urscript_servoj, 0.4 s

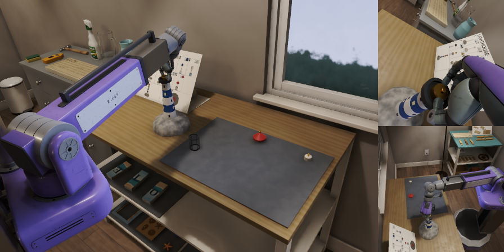R joints -24 97 126 32 -78 -61, 600 355 1048, 0 0 -100, 11 99 0, 11, tips 17 27 104, 18 69 105, 6 36 86, -8 31 78, -18 32 71. Torso joints 676. Camera 23 -703 1565, 45 71 -54, 81 -58 -9
servoj([-0.4123, 1.6921, 0.126, 0.5600, -1.3639, -1.0706])
rq_move(226)
set_thumb([0.017, 0.027, 0.104])
set_index([0.018, 0.069, 0.105])
set_middle([0.006, 0.036, 0.086])
set_ring([-0.008, 0.031, 0.078])
set_little([-0.018, 0.032, 0.071])
set_torso([0.676])

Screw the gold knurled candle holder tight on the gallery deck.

servoj([-0.4403, 1.6967, 0.099, 0.4434, -1.2220, -0.7879])
rq_move(255)
set_thumb([0.018, 0.033, 0.101])
set_index([0.019, 0.060, 0.101])
set_middle([0.006, 0.034, 0.082])
set_ring([-0.008, 0.030, 0.074])
set_little([-0.017, 0.031, 0.068])
